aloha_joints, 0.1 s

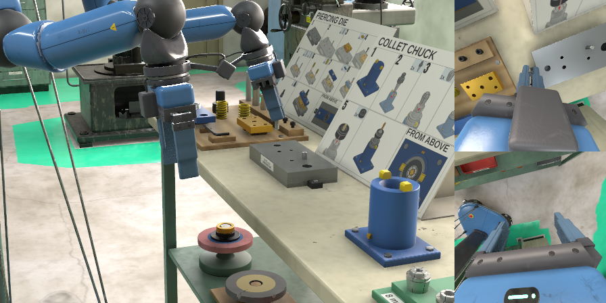R joints 8 19 88 1 -100 132, 574 -283 139, 13 -1 -99, 64 -76 9, 94. L joints 10 5 94 -1 -81 1, 534 294 79, 31 6 -95, 19 -98 0, 8. Torso joints 830. Base. Camera 1061 -1270 489, -37 88 -29, 92 38 0
[0.168, 0.092, 1.645, -0.009, -1.413, 0.018, 0.09, 0.140, 0.340, 1.530, 0.009, -1.744, 2.299, 1.00, 0.830, 0.000, 0.000, 0.000]

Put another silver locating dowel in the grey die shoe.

[0.077, 0.125, 1.596, -0.007, -1.398, 0.014, 0.00, 0.140, 0.340, 1.531, 0.010, -1.744, 2.299, 1.00, 0.830, 0.000, 0.000, 0.000]
